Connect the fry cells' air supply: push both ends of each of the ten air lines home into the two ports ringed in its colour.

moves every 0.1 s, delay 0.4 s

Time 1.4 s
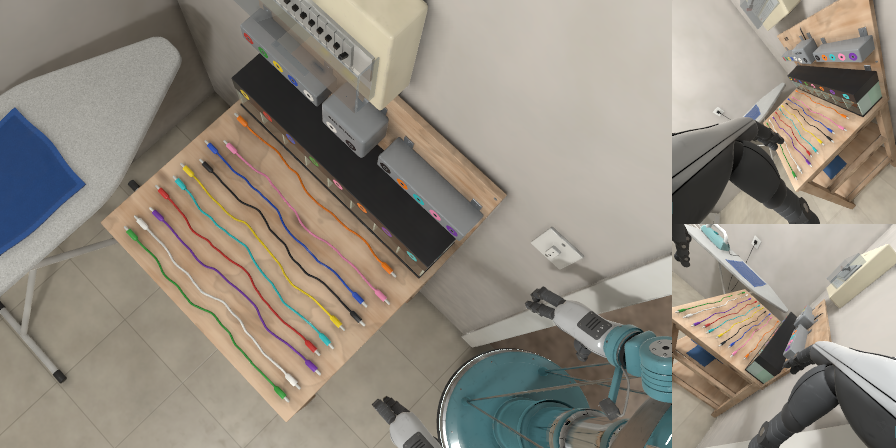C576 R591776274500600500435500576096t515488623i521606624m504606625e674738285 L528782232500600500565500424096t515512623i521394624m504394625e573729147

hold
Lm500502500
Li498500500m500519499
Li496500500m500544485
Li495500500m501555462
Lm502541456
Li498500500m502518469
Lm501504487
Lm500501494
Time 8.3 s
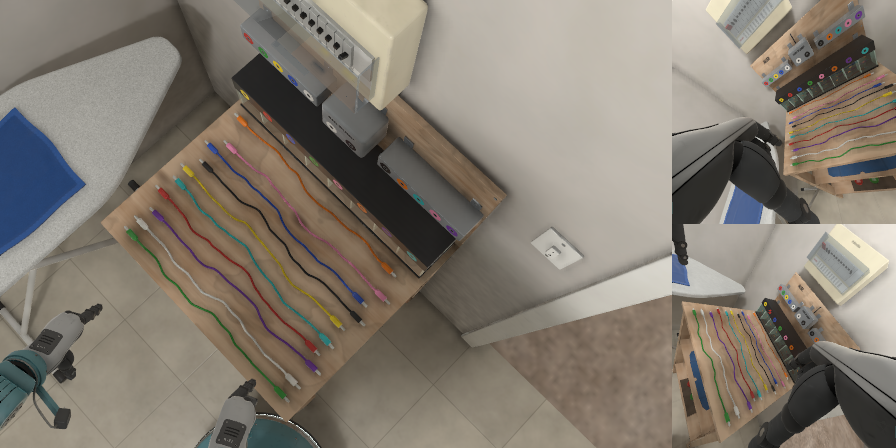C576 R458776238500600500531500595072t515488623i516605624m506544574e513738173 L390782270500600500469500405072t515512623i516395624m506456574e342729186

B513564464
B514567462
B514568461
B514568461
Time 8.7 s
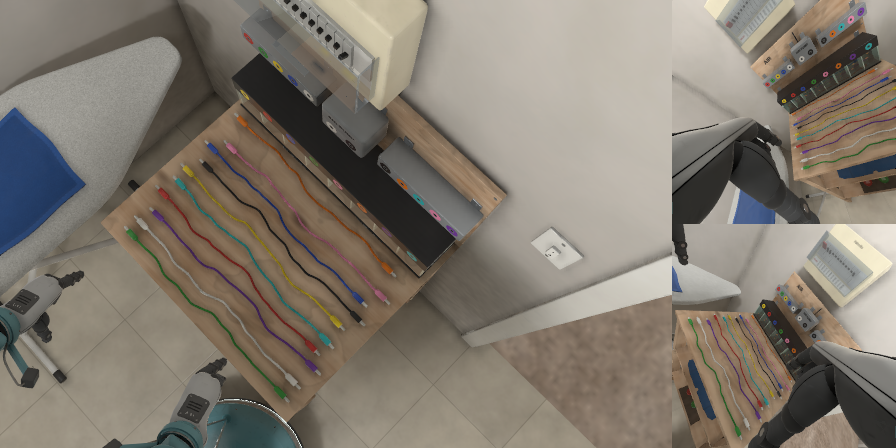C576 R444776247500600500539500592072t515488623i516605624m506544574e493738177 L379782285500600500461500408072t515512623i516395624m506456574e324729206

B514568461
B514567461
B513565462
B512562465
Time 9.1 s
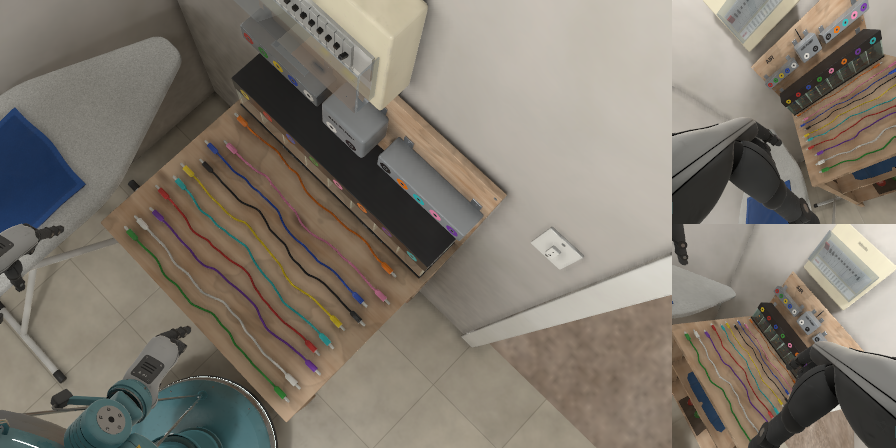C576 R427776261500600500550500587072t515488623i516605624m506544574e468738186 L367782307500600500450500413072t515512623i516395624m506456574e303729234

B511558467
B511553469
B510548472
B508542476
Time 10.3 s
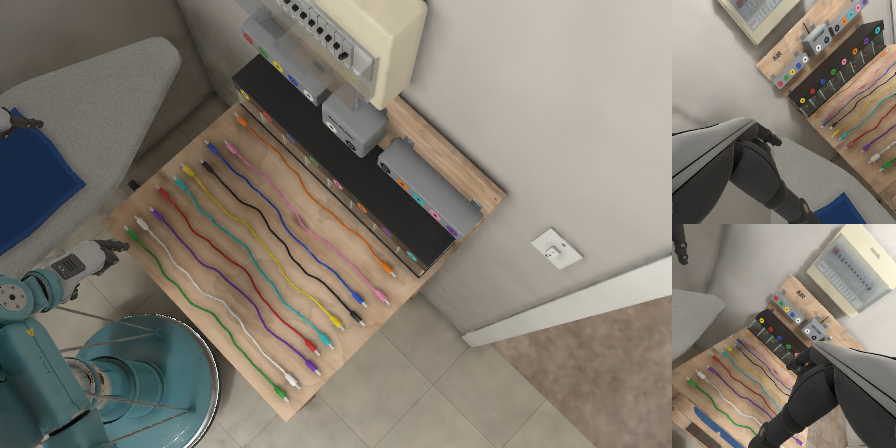C576 R397776298500600500570500571072t515488623i516605624m506544574e416738216 L350782357500600500430500429072t515512623i516395624m506456574e269729305

hold
hold
R505495499499500499500t500505501i500495501 L503495500501500501500t500495501i500505501
R512489497498500497500t500511501i499489501 L508488500503500502500t500489501i499511501
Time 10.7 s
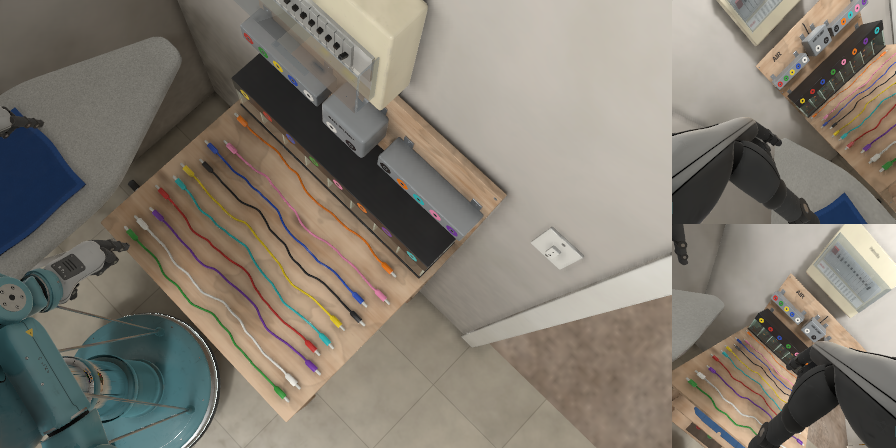C576 R397776297500600500570500571072t515488623i516605624m506544574e415738216 L350782357500600500430500429072t515512623i516395624m506456574e269729306

R523480496495499495500t500512501i500488501 L515478501505501504500t500488501i500512501
R531473496493499493500t500513500i500487500 L521471501507502507500t500487500i500513500
R536468496492499492500t500512500i500487500 L524465502508502508500t500488500i500513500
R538466495492499491500t500513500i500487500 L525463503509501508500t500487500i500513500
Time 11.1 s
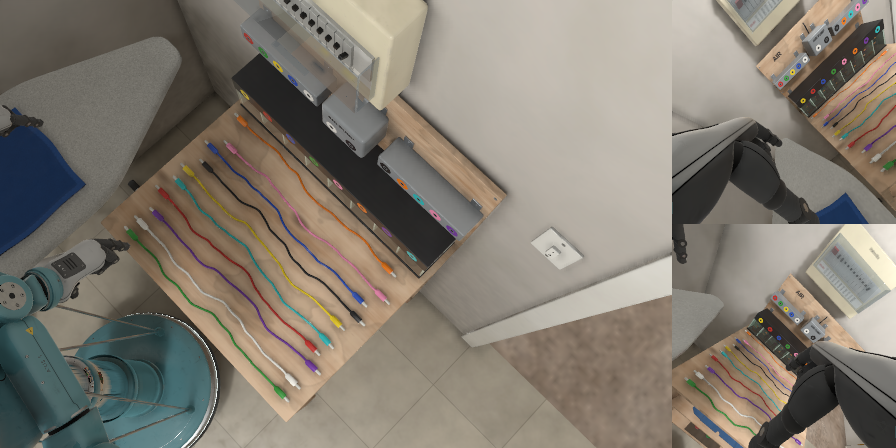C576 R398775298501600499570500571067t515491624i516602625m506544574e415737216 L351781357499600501430500429067t515509624i516398625m506456574e269729306

R539466494492498491500t500513500i500487500e526486511 L525463502509501507500t500487500i500513500
R538466494492498491500t500512500i500488500e527484511 L525463501509502507500t500488500i500512500
R537466495492499492500t500510500i500488500e519487510 L525464502508502508500t500490500i500512500
R536466496493499492500t500509500i500488500e487506506 L525465502508501508500t500491500i500512500
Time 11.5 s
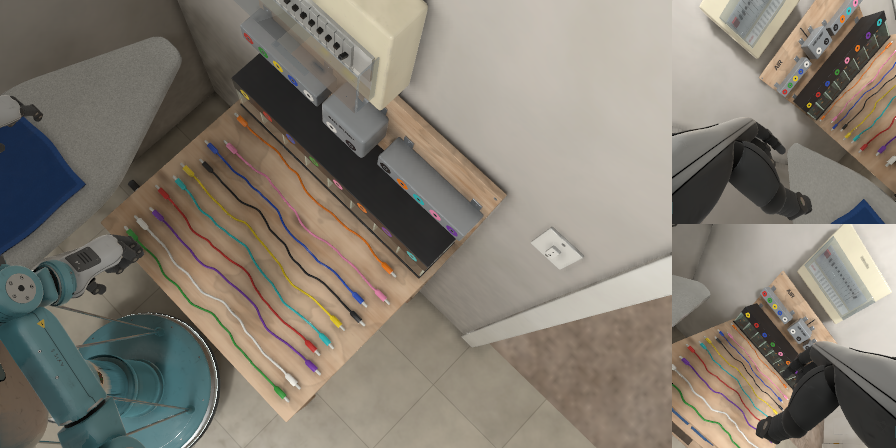C576 R412763295511599490569499572042t515507624i515585625m506544574e422735219 L359768358490599512428501431042t515493624i515415625m506456574e278733310

R537467495493499491500t500509500i500495500e464517506 L524465502508501508500t500491500i500505500
R537468492491499491500t500509500i500495500e464514510 L523464502509502508500t500491500i500505500
R538467492491499490500t500508498i501490497m500500499e478505516 L524463502509502507500t500492498i501510497m500500499
R539467493492499490500t500501500i500499500m500500501e491499518 L526464502509502507500t500499500i500501500m500500501
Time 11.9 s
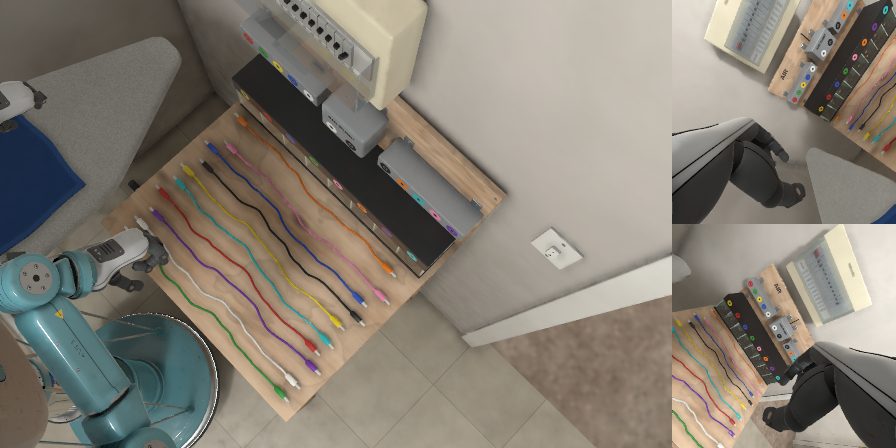C576 R428748293524595480567499574021t515521624i515570625m506544574e432729224 L370752360479595524426501432021t515479624i515430625m506456574e294735318

R539467494492499490500t500501500i500499500m500500501e502494518 L526464502508501508500t500499500i500501500m500500501
R539467495492499490500t501517495i502486495m500500498e510490516 L525464503508501508500t501483495i502514495m500500498e544483510
R538466495492498491500t500500501i500501500m500500499e516487514 L525464502509502508500t500500501i500499500m500500499e546488494
R538466493492498491500t500504499i500497499e522485511 L524464502509502508500t500496499i500503499e546490484
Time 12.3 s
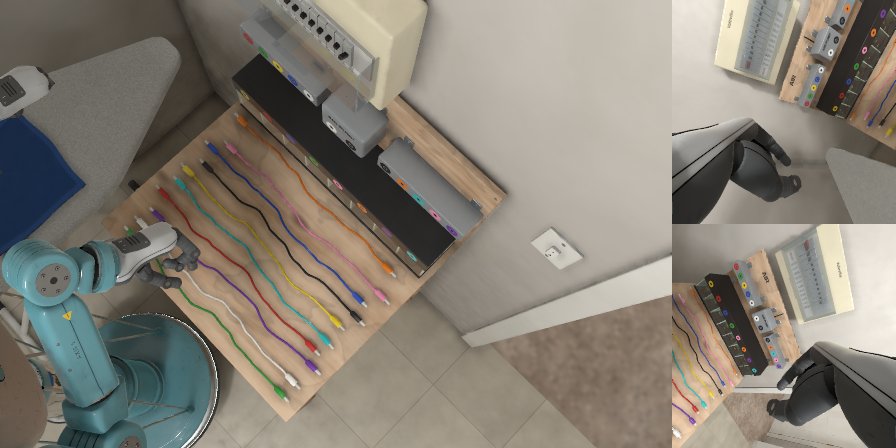C576 R445734290536588470566499575006t515531624i516560624m506544574e419734228 L379737361470588537425502434006t515469624i516440624m506456574e313733326

R538466493492499491500t499492502i498509503m500500501 L525463501509502507500t499508502i498491503m500500501e543487485
R539467493492499491500t500496501i499505502m500500501 L525464502509502507500t500504501i499495502m500500501e538482491
R538468494492499491500 L524466502509501507500e533480496
R535470495493498491500 L522468503508501507500e528479500
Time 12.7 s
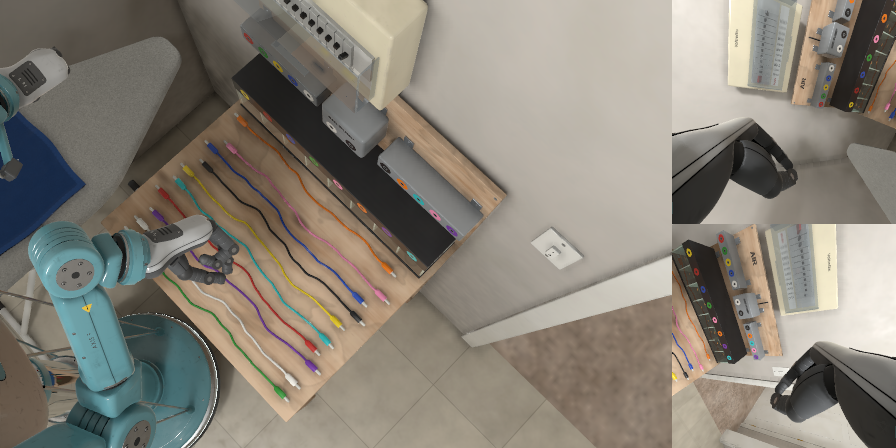C576 R462719287548579461564499577000t515537623i516556623m506544573e423730235 L390721363461578548423501436000t515463623i516444623m506456573e332727330

R526477496495499493500 L517475502507501505500e520482502
R517485497497499496500 L511483501505501503500e512488502
R508492498498499498500 L504492500502501502500
hold
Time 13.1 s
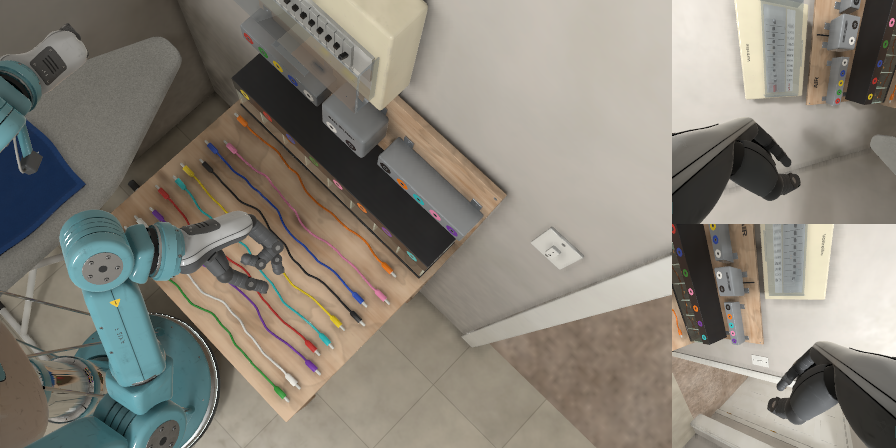C576 R478705284558567453563500578006t515532624i515562625m506544574e434722237 L400705364454567558422500437006t515468624i515438625m506456574e349720325

L500500500
hold
hold
hold
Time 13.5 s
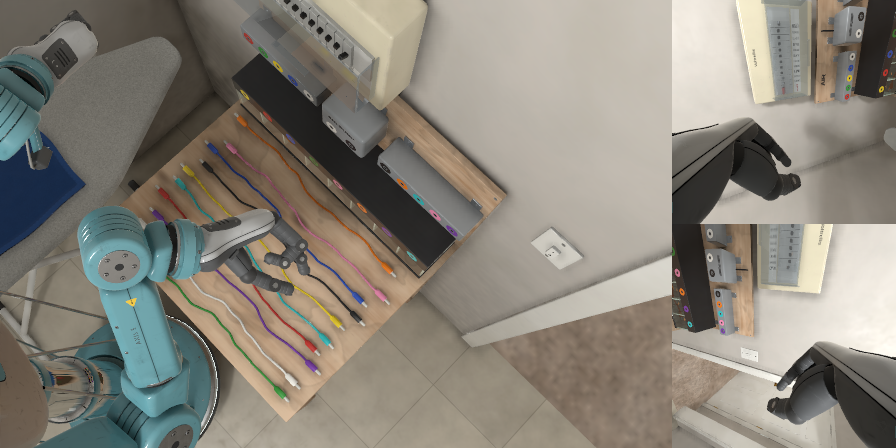C576 R485699283562561451562500579006t515531624i515562625m506544574e440717237 L404699364451561562421500438006t515469624i515438625m506456574e355714326

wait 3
L501500500
L505497498501502499500
L513491493502505496500e503493505
L522485488504508494500e505487511
L529480483505512492500e506482515
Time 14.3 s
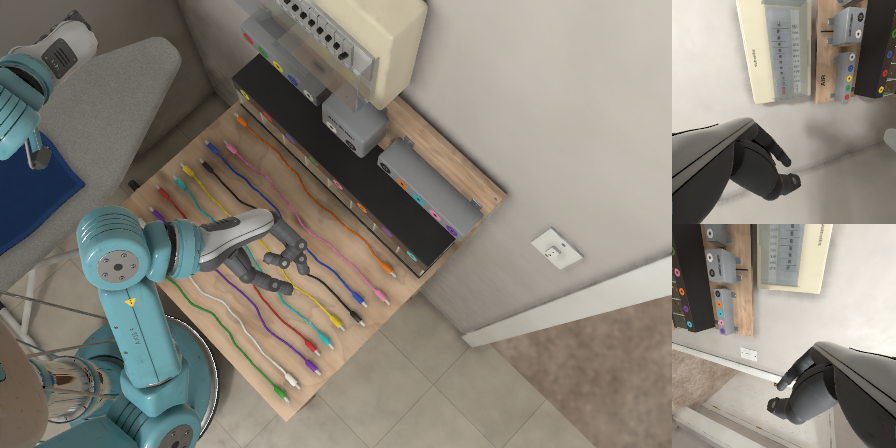C576 R485699283562561451562500579006t515531624i515562625m506544574e440717237 L404699364451562562421500438006t515469624i515438625m506456574e355714326

L534477476505515492500e508477517
L537477470505517492500e509470519
L536481466505518493500e507465522
L532488464504518495500e506460523
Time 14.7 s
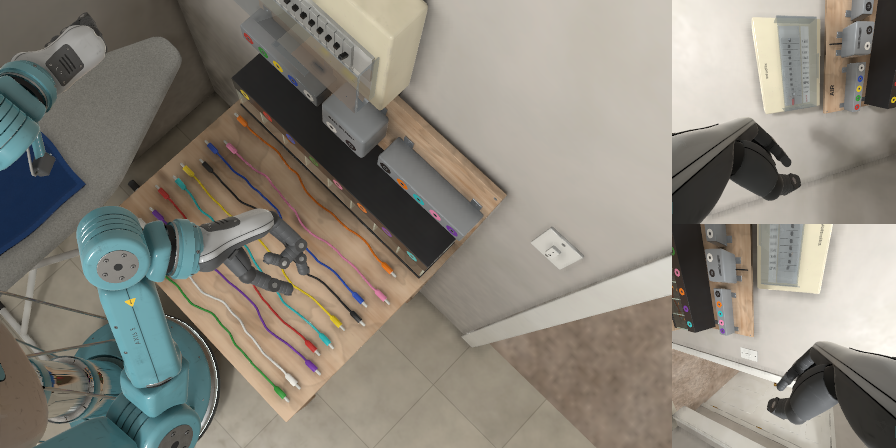C576 R485699283562561451562500579006t515531624i515562625m506544574e440717237 L413693360464561570415509448006t515469624i515438625m506456574e357709330

L525497466502516499500e505455522
L517506473501513502500e502453521
L507514484499509505500e498450520
L497520496498503507500e495449518
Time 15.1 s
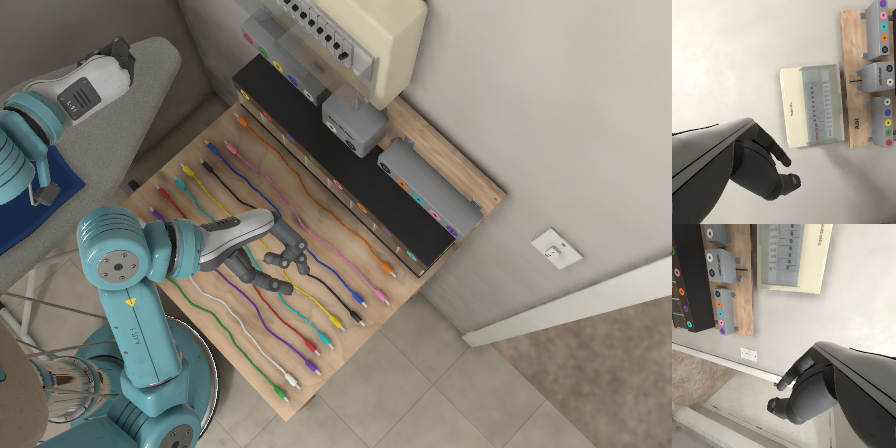C576 R485699283562561451562500579006t515531624i515562625m506544574e440717237 L429685347489558581406521472006t515469624i515438625m506456574e361695338

L487522510497497509500e492448515
L478522522496491509500e489449512
Re499501501 L472518530495486507500e487452509
L467514534495482506500e486456506
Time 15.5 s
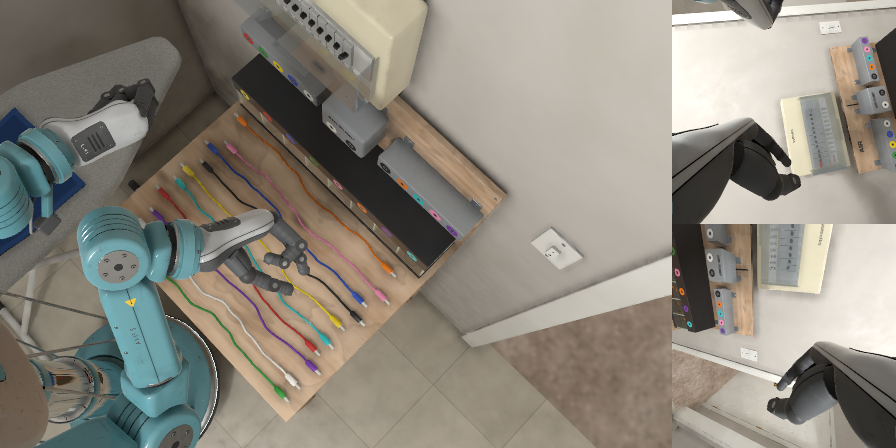C576 R485699283562561451562500579006t515531624i515562625m506544574e440717237 L433690339496556582402515484006t515469624i515438625m506456574e361674346

L465507535496481504500e486460504
L464505533497480503500e486467502
L469501528497482501500e487473501
L475499522498485500500e490480500
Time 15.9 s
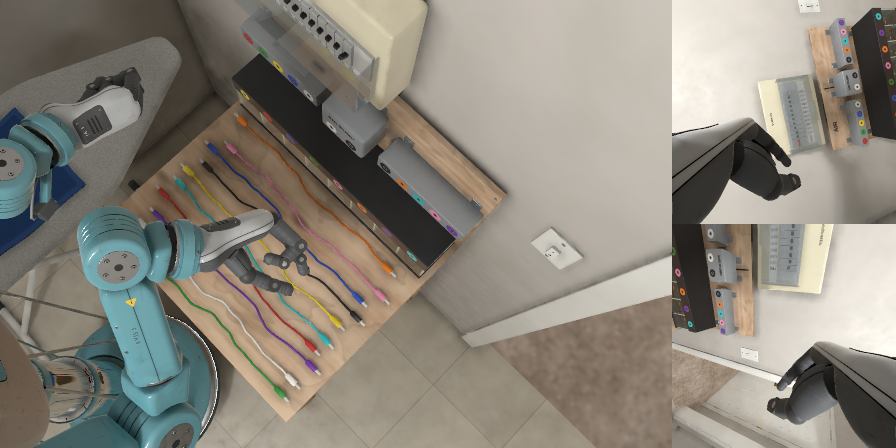C576 R485698283562561451562500579006t515531624i515562625m506544574e440717237 L421698350475559577406503466006t515469624i515438625m506456574e355653351

L482499515499489500500e493487500
L489499508499494500500e496491499
Le498497500
R500500500
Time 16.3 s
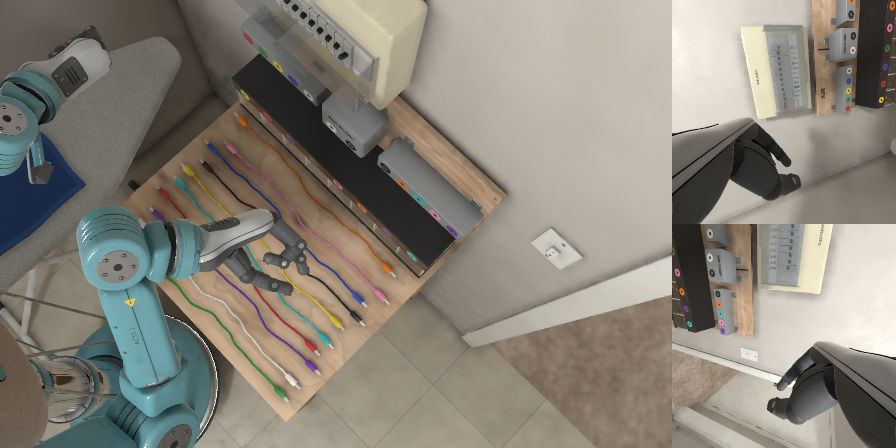C576 R485699283562561451562500579006t515531624i515562625m506544574e440718237 L407699362455561565418500443006t515469624i515438625m506456574e350642351

L501500500500500500500
hold
hold
R499498503
